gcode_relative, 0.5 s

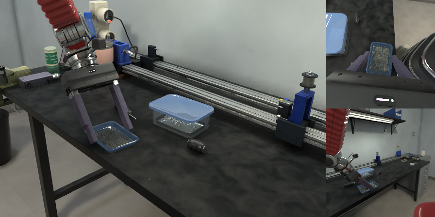R 384 -304 20, -47 -39 -79, -64 77 0, 88. Camera -323 -431 416, 91 0 -42, 1 -100 1

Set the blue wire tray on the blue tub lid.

G91 G1 X0.0 Y-0.8 Z13.0 A0.0 B0.0 C0.0 S77.8
